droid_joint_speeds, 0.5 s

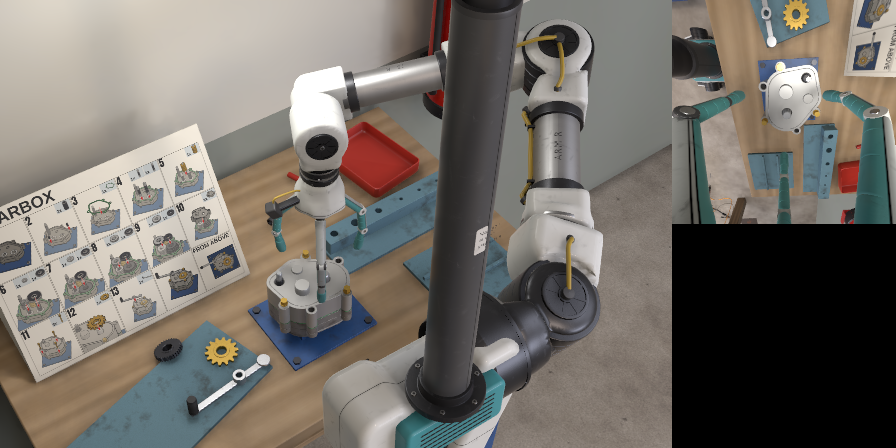R joints 116 44 -111 113 -77 80 -84, 435 -119 166, 0 0 -100, 86 -51 0, 132, tips 0 -72 200, 63 36 200, -62 36 200. Torso joints 326. Base. Camera -408 406 1342, 56 -37 -74, -54 -84 1

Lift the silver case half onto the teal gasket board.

[-0.11, -0.07, -0.12, -0.04, -0.12, -0.16, 0.54, 0.24, 0.000, 0.000, 0.000, 0.000, 0.000, 0.000, 0.000, 0.000, 0.000, -0.002, 0.000, 0.000, 0.000]
